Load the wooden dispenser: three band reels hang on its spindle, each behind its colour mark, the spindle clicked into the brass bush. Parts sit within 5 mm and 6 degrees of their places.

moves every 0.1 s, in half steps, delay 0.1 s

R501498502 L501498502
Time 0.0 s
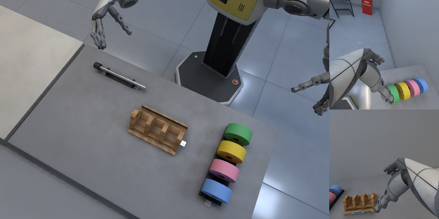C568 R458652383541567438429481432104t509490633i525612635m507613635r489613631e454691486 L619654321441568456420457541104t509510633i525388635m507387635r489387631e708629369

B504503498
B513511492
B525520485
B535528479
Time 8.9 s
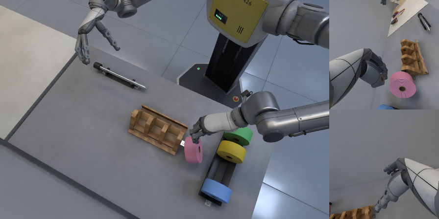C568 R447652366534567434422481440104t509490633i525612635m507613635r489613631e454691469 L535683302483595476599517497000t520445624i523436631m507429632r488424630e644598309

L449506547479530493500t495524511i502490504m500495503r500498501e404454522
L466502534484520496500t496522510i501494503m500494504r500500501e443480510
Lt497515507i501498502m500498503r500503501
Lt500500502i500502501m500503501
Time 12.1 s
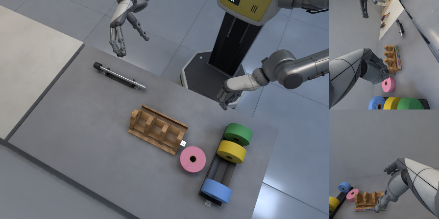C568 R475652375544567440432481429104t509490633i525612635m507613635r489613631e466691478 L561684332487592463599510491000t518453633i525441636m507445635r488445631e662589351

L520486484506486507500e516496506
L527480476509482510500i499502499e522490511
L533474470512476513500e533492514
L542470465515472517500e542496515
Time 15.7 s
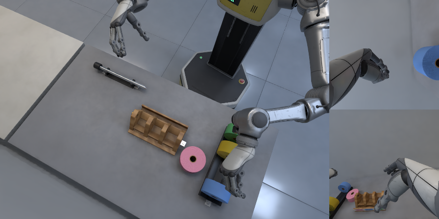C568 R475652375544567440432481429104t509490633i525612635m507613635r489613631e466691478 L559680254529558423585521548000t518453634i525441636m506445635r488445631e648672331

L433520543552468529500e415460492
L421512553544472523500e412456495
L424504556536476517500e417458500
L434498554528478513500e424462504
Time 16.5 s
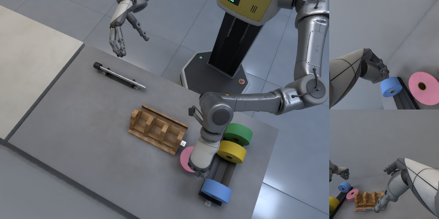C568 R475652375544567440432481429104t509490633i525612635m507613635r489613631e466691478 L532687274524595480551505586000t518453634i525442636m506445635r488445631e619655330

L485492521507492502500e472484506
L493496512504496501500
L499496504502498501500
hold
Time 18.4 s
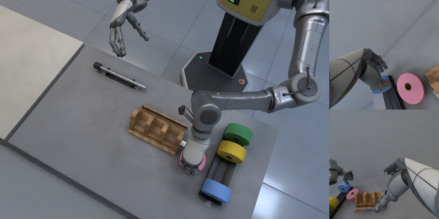C568 R475652375544567440432481429104t509490633i525612635m507613635r489613631e466691478 L528695279523597488546500589042t514478634i525419636m507421636r488421632e614656332

L503538503
L502536501
L502536501
L504538501
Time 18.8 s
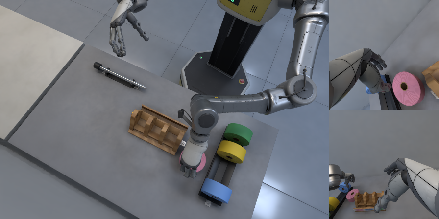C568 R475652375544567440432481429104t509490633i525612635m507613635r489613631e466691478 L528703279523597488546500589052t513484634i525416636m507415635r488415631e614660332

L502536501e495514505
L502534501
L502536501
L502538501
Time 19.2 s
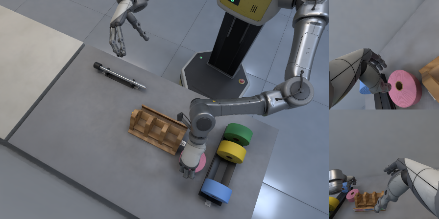C568 R475652375544567440432481429104t509490633i525612635m507613635r489613631e466691479 L528712279523597488546500589052t513484634i525416636m507415635r488415631e614664333

L502532501
L502528501
L502516501
hold
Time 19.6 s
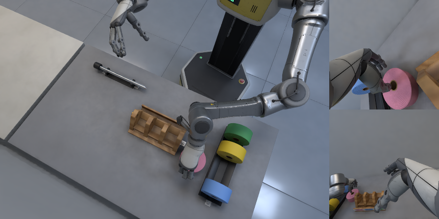C568 R475652375544567440432481429104t509490633i525612635m507613635r489613631e466691479 L528719279523597488546500589052t513484634i525416636m507415635r488415631e614668335

hold
L502508501
L502518501
L502522501
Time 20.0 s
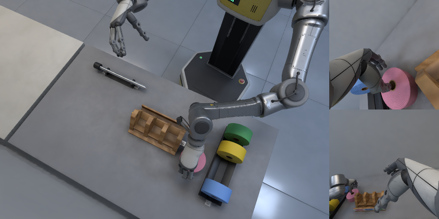C568 R475652375544567440432481429104t509490633i525612635m507613635r489613631e466691479 L528720279523597488546500589052t513484634i525416636m507415635r488415631e614669335

L502520499t500497500i500502499m500501500r500502500
L502520501t501494500i500506499m500505500r500505500
L502518501i500505500
L502510501t501496500i500504500m500505500r500505500
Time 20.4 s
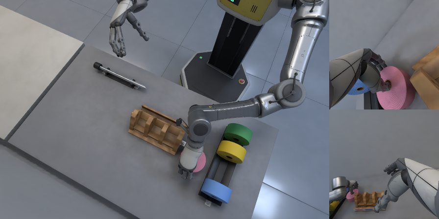C568 R475652375544567440432481429104t509490633i525612635m507613635r489613631e466691479 L528725279523597488546500589045t514480634i525419635m507418635r488418631e613671336

Lt501497500i500498500m500499500r500505500
Lt500497500r500505500
Lt500497500r500505500
L502498501t501497500r500501500
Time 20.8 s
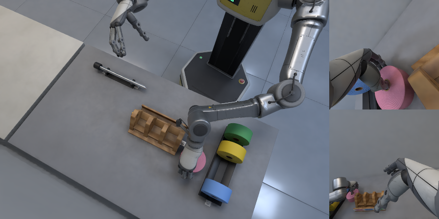C568 R475652375544567440432481429104t509490633i525612635m507613635r489613631e466691479 L528726279523597488546500589042t514476634i525418635m507418635r488424632e613672336

Lt501497500
Lt500495499i500503500m500502500r500499500
Lt501483496i499510499m500505499
L502494501t502473492i499516497m500508498r500501499
L502474501500498506500t503471491i499515497m500509498r500503499
L502446499501496510500t503471490i498517496m499510497r501506499e511478489
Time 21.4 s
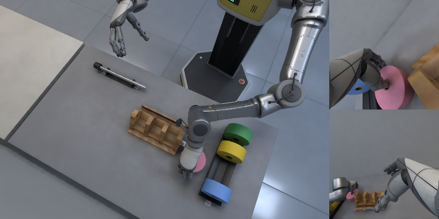C568 R475652375544567440432481429104t509490633i525612635m507613635r489613631e466691478 L528726279523597488546500589037t515472634i525420635m507419635r488423632e613672336

L504422501500494515500t502472490i498518496m499511497e514470484
L507408502500492516500t502472490e519472486
L509410510502490522500t502472490r500504499e525478487
L511418518501486527500t502471490e532486489
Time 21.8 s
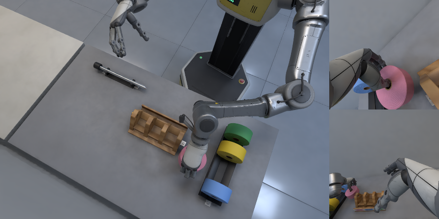C568 R475652375544567440432481429104t509490633i525612635m507613635r489613631e466691478 L528712279513598488542505591035t515472634i525421635m506420635r489426631e619667333

L516440529500486529500t502471490m500509498r500503499e542504493
L519464538500486531500t502471490e545522498
L521484546503484532500t502471490e545536504
L522494550503484532500t502471490e544544509
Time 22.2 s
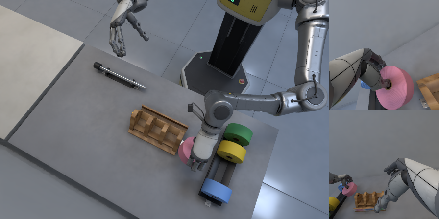C568 R475652375544567440432481429104t509490633i525612635m507613635r489613631e466691478 L530700285492599488531514594035t515472634i525421635m506420635r489426631e629668331

L520500550501484533500t502471490e543550513
L520502550501484533500t502471490e540554518
L521502552503484534500t502471490e537554521
L521502552503486532500t502471490e534554524
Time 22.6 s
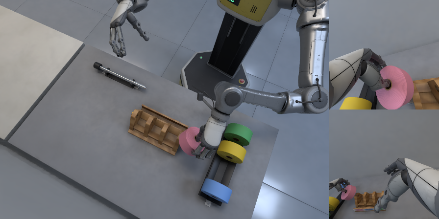C568 R475652375544567440432481429104t509490633i525612635m507613635r489613631e466691478 L533699295469594486515519597035t515472634i525421635m507420635r489426631e639679334

L521504552501486533500t502471490e528556527
L519506555501484533500t502471490e526558532
L519504553501484535500t502471490e522560535
L519502553501484535500t502471490e519560538
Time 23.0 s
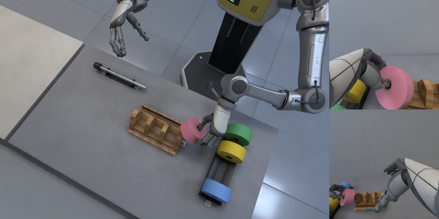C568 R475652375544567440432481429104t509490633i525612635m507613635r489613631e466691478 L536700306449584481498521598035t515472634i525421635m507420635r489426631e647691340

L519506553501486533500t502471490e516560543
L519506553501486533500t502471490e513560548
L519506553501484533500t502471490e512560551
L519504553501484535500t502471490e508558552
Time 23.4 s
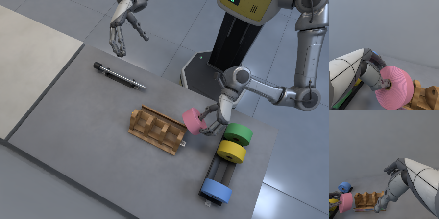C568 R475652375544567440432481429104t509490633i525612635m507613635r489613631e466691478 L540700317432568474482518597035t515472634i525421635m507420635r489426631e651704349

L517506553501484535500t502471490e507556556
L517508553501486533500t502471490e504556561
L516516550499486534500t502471490e507554564
L512532544499484535500t502471490e510552568
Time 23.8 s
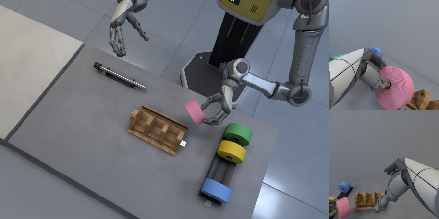C568 R475652375544567440432481429104t509490633i525612635m507613635r489613631e466691478 L543701328420550466467512594035t515472634i525421635m507420635r489426631e653716361

L508556529500486531500t502471490e514544567
L504572515501490527500t502471490r500502500e516544574
L505564509501492520500t502471490e511542576
L504544505501494512500t501471490e504534565
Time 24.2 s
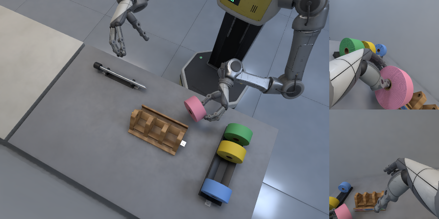C568 R475652375544567440432481429104t509490633i525612635m507613635r489613631e466691478 L544712334415531457456503590035t515472634i525421635m507420635r488426631e656727377

L503520503500498506500t501471490r500503500e500518537
L502504501t501471490
Lt501471490r500504499
Lt501471490r500502500
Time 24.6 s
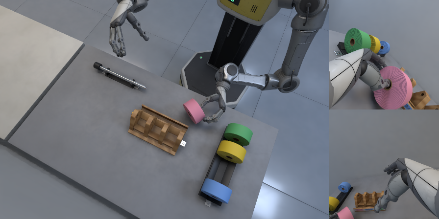C568 R475652375544567440432481429104t509490633i525612635m507613635r489613631e466691478 L544718335415526455453501589035t515472634i525421635m506420635r488425631e657731386

Lt501471490
Lt501471490
Lt501471490
Lt501471490
Lt501471490
Lt501471490
L502496501501500502500t501471490
Lt501471490
L502500501501500504500t501471490
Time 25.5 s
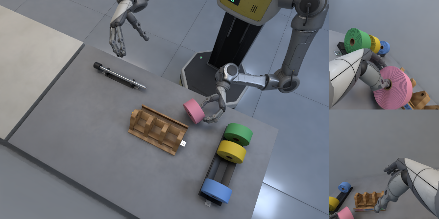C568 R475652375544567440432481429104t509490633i525612635m507613635r489613631e466691478 L544718335415526455454500589035t515472634i525421635m506420635r488425632e657731386

L502508501500500506500t501471490e500508516
L502512501496500507500t501471490e501512527
L502514501496500507500t501471490e502512529
L502514501496500509500t501471490e502510529
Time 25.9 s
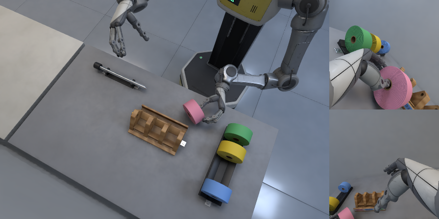C568 R475652375544567440432481429104t509490633i525612635m507613635r489613631e466691478 L544720335414522455454500589035t515472634i525421635m506420635r488425632e657733389

L502516501498500507500t501471490e502508529
L502510501497500505500t500485496i499508498m500505499r500501500e500506521
L504504501t500499500i500500501m500501500r500501500
Lt500501500i500499500m500499500r500499500
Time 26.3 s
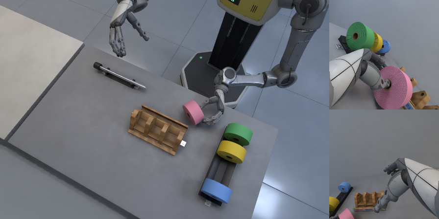C568 R475652375544567440432481429104t509490633i525612635m507613635r489613631e466691478 L544723335413518454454501589036t515472634i525421635m507420635r488425632e658735395

hold
Lt500500499i500499500m500499500r500498500
Li500499500m500499500
Lt500503500i500495500m500495500r500495499
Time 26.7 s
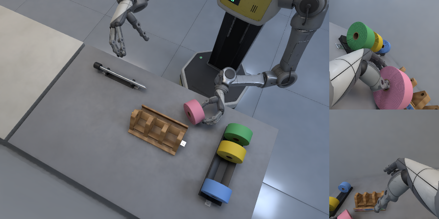C568 R475652375544567440432481429104t509490633i525612635m507613635r489613631e466691478 L544723335413518454454501589041t514475634i526419636m507418635r488423632e658735395

Lt499509500i500495500m500494500r500492499
Lt498509500i499497500m500496500r501494500
Lt499508500i499500500m500499500r501497500
Li500501500m500502500
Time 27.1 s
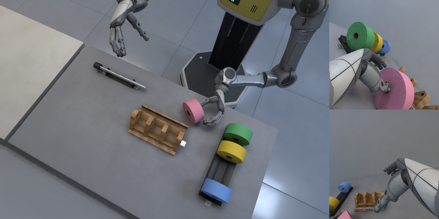C568 R475652375544567440432481429104t509490633i525612635m507613635r489613631e466691478 L544723335413518454454500589054t513484634i525415636m507412635r488415632e658735395

Lt500501500m500503500
Lt500499500i500501500m500503500
Lt500498500
Lt501497500
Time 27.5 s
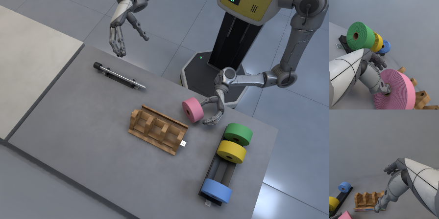C568 R475652375544567440432481429104t509490633i525612635m507613635r489613631e466691478 L544723335413518454454500589055t512487634i525416636m507416635r489415631e658735395

Lt501496500
L507498504t501496500
L517498510t501496500e509506518
L524498512e514508529
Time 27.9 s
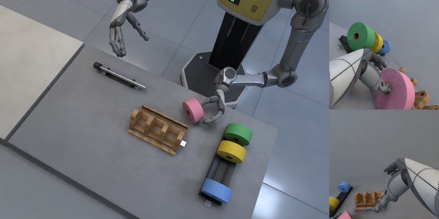C568 R475652375544567440432481429104t509490633i525612635m507613635r489613631e466691478 L545723335413518454454500589051t513483634i525416636m507416635r489415631e658735395

L527498513t500499500e515508533
L524486512499502496500t499504500i500496500m500496500r500497500e516502519
L519466507497506488500t499506500i500494500m500494500r500495500e515494494
L511444503493510481500e509488466
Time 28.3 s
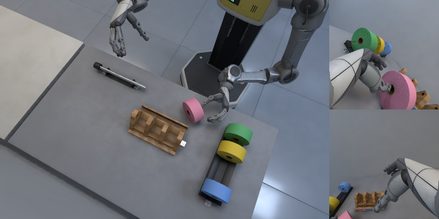C568 R475652376544567440432481429104t509490633i525612635m507613635r489613631e466691478 L550721338413520455455502589054t513484634i525414636m507414635r489413631e662736401

L504428501491514474500i500498500m500498500e501482444
L499432502490516470500e496478433
L493450504489516468500e493474431
L491466507489516468500
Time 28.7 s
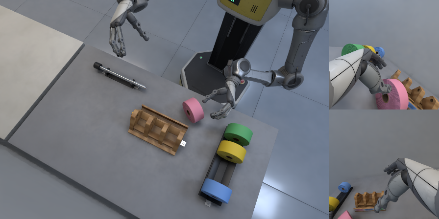C568 R475652375544567440432481429104t509490633i525612635m507613635r489613631e466691478 L550707339414537464468518593061t512487634i525410636m507410635r489410631e663731387

L490474507491518467500
L488480508491518467500
L486486508489518468500e487468439
L486488508489518468500e485464438
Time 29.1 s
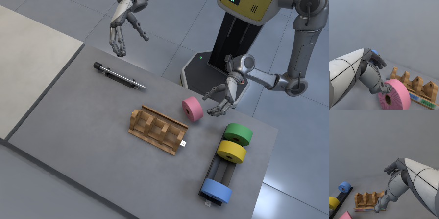C568 R475652375544567440432481429104t509490633i525612635m507613635r489613631e466691478 L548704340421553470485530594061t512487634i525410636m507410635r489410631e662727378

L486488508491516467500e480466443
L486490510491516467500e477464446
L484492511489518468500
L484492509488518466500
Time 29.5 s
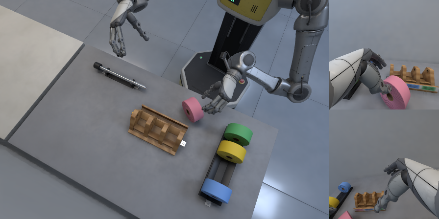C568 R475652375544567440432481429104t509490633i525612635m507613635r489613631e466691478 L544703342434571475508539592061t512487634i525410636m507410635r489410631e656717363

L484492509491518467500
L484492511491518467500
L484492511491516467500e462458454
L484494511491516467500
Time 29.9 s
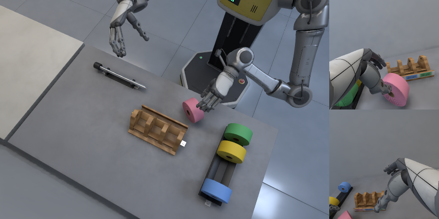C568 R475652375544567440432481429104t509490633i525612635m507613635r489613631e466691478 L541702344450584477529541586061t512487634i525410636m507410635r489410631e649709354

L482494511491518467500
L482494511489518468500
L484492511489518468500
L484492511491518467500
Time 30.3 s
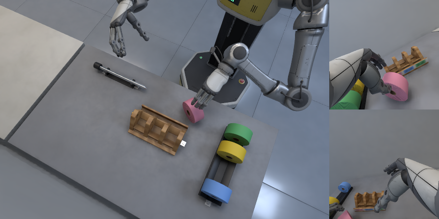C568 R475652375544567440432481429104t509490633i525612635m507613635r489613631e466691478 L538702346467591475548539579061t512487634i525410636m507410635r489410631e643703348

L482494511491516467500e453456472
L483496513489516468500e451454474
L483496513489518468500
L482494511491518467500
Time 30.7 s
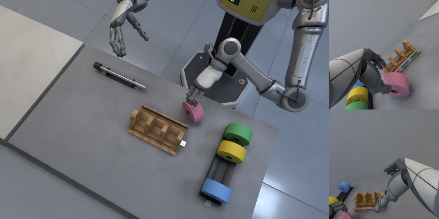C568 R475652375544567440432481429104t509490633i525612635m507613635r489613631e466691478 L534702348489595470568529567061t512487634i525410636m507410635r489410631e630692341

L482494511491516467500
L483496513491516467500
L485498513491518467500
L485496513491518469500
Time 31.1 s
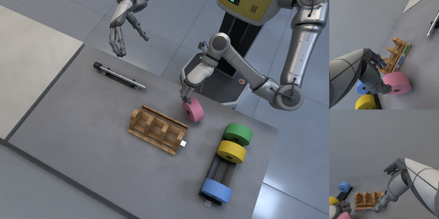C568 R475652375544567440432481429104t509490633i525612635m507613635r489613631e466691478 L531701350507593464580516558061t512487634i525410636m507410635r489410631e622686340

L487496512490516472500
L488498510491512475500
L491498507495508483500
L497498505497506490500
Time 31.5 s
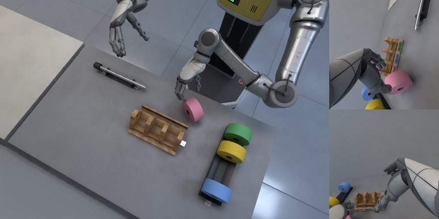C568 R475652375544567440432481429104t509490633i525612635m507613635r489613631e466691478 L528701352521588457588502548061t512487634i525410636m507410635r489410631e612679339

hold
hold
hold
hold
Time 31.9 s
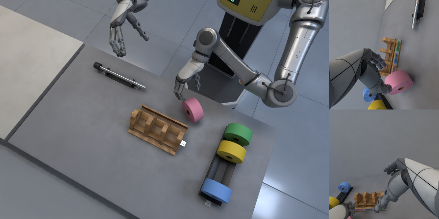C568 R475652375544567440432481429104t509490633i525612635m507613635r489613631e466691478 L528701352523587456589500546061t512487634i525410636m507410635r489410631e610678339

hold
hold
hold
hold
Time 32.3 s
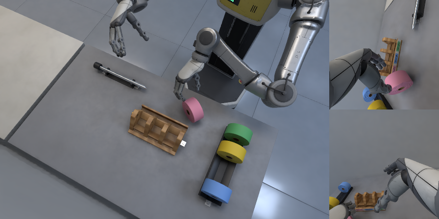C568 R475652375544567440432481429104t509490633i525612635m507613635r489613631e466691478 L528701352523587456589500546061t512487634i525410636m507410635r489410631e610678339

hold
L502500499
hold
hold
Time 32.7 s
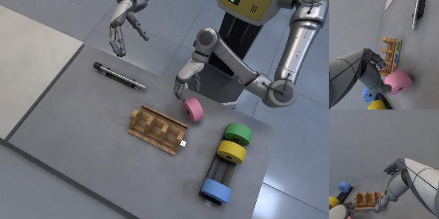C568 R475652375544567440432481429104t509490633i525612635m507613635r489613631e466691478 L528701352523587456589500546061t512487634i525410636m507410635r489410631e611678339

hold
hold
hold
hold
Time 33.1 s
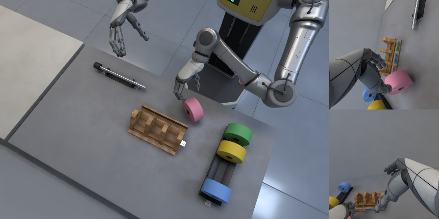C568 R475652375544567440432481429104t509490633i525612635m507613635r489613631e466691478 L528701352523587456589500546061t512487634i525410636m507410635r489410631e611678339

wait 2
L509518502
L515538500e518514499
L516546491
L515544486502500499500t500498500i500501500m500502500r500502500
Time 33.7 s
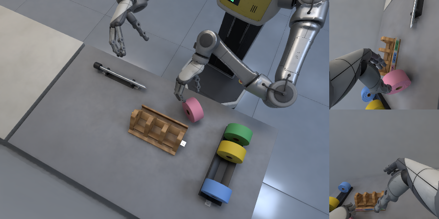C568 R475652376544567440432481429104t509490633i525612635m507613635r489613631e466691478 L529705352523587456589500546061t512487634i525410636m507410635r489410631e613680339

L515536486t501494500i500505500m500505500r500505500
L511526489m500505500r500505500
L506514492t501496500i500505500m500505500r500505500
Lt501496500i500505500m500500499r500505500
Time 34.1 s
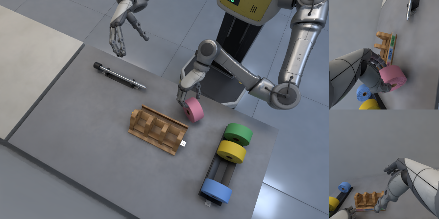C568 R475652375544567440432481429104t509490633i525612635m507613635r489613631e466691478 L531713349523587456589500546053t513483634i525414636m507414635r489414631e618683339

Li500506500m500499500r500505500
Lt501497500i500500499r500500499
Lt500490499i499506499m500504500r500502500
Lt502478496i499512498m500508499r500503500
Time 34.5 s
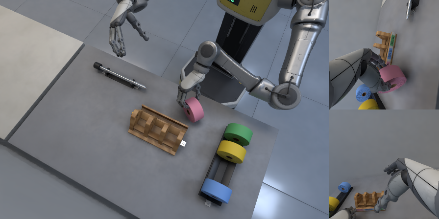C568 R475652375544567440432481429104t509490633i525612635m507613635r489613631e466691478 L531714349523587456589500546049t513481634i525417636m507414635r489418631e618683339

L503494503t502470492i499519497m500510498r500505499
L500474508498502501500t502471492i499518496r500506499
L496448516498506501500t502470491i498520496m500510498
L490420524500512500500t502470491
